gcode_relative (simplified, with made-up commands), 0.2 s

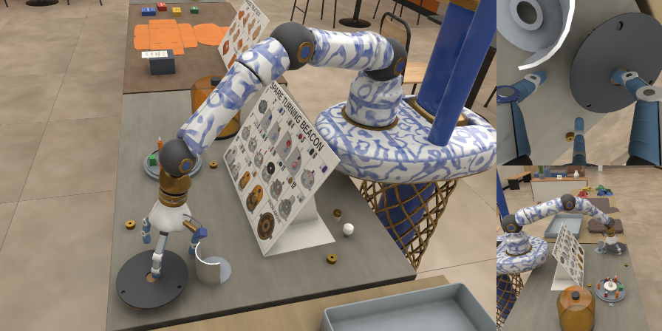R 665 254 33, 19 11 -98, 97 15 20, 110, tips 0 -63 147, 54 32 147, -54 32 146. Base. Camera 635 848 722, -20 -77 -60, -97 23 4

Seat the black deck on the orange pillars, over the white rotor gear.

G91 G1 X-3.0 Y0.1 Z-0.2 A0.0 B0.0 C0.0 S109.5
M100 (index) 1.3 -0.1 -0.2
